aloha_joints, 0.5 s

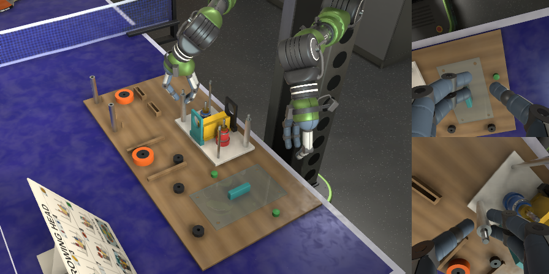R joints -42 2 89 -37 -89 -95, 416 1 113, -5 3 -100, -72 69 5, 16, tips 0 -17 145, 12 16 147, -12 17 146. L joints 27 -19 120 -28 -73 -134, 330 408 182, -1 1 -100, 32 95 1, 22, tips 0 20 145, 12 -19 147, -12 -19 147. Torso joints 759. Base. Camera 948 938 901, -42 -62 -66, -84 54 2
[0.478, -0.331, 2.103, -0.497, -1.266, -2.347, 0.18, 0.000, 0.020, 0.145, 0.012, -0.019, 0.147, -0.012, -0.019, 0.147, -0.732, 0.041, 1.558, -0.645, -1.559, -1.653, 0.13, 0.000, -0.017, 0.145, 0.012, 0.016, 0.147, -0.012, 0.017, 0.146, 0.759, 0.000, 0.000, 0.000]

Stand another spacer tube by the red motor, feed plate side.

[0.004, -0.255, 2.016, -0.574, -1.359, -2.160, 0.17, 0.000, 0.020, 0.145, 0.012, -0.019, 0.146, -0.012, -0.019, 0.147, -0.706, 0.036, 1.724, -0.646, -1.669, -1.778, 0.18, 0.000, -0.021, 0.145, 0.012, 0.019, 0.147, -0.012, 0.019, 0.146, 0.759, 0.000, 0.000, 0.000]
